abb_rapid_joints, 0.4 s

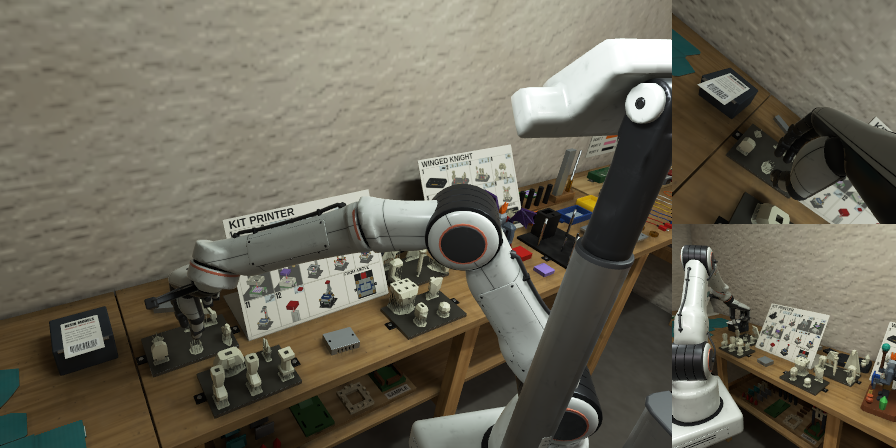R joints -65 30 87 -57 50 59, 444 606 119, 6 0 -100, 94 34 5, 21, tips 21 45 176, 33 88 178, 9 88 178, -14 57 94, -31 56 85. Torso joints 441. Base. Camera -382 518 853, 83 -22 -51, -22 -97 6
MoveAbsJ [-65.0,29.6,86.6,-56.8,49.6,59.0], vmax, fine, tool0;
g_MoveTo 21.0;
Set_thumb [21.4,45.4,176.4];
Set_index [33.4,87.7,177.8];
Set_middle [9.3,87.7,177.6];
Set_ring [-14.1,57.2,94.2];
Set_little [-30.5,55.5,84.9];
Set_torso [441.0];
Set_base [0.0,0.0,0.0];

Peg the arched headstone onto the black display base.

MoveAbsJ [-67.0,41.2,69.9,-56.0,55.6,56.9], vmax, fine, tool0;
g_MoveTo 21.1;
Set_thumb [21.6,45.8,176.7];
Set_index [33.6,87.9,178.1];
Set_middle [9.5,87.5,177.8];
Set_ring [-14.1,57.3,94.2];
Set_little [-30.3,55.6,85.0];
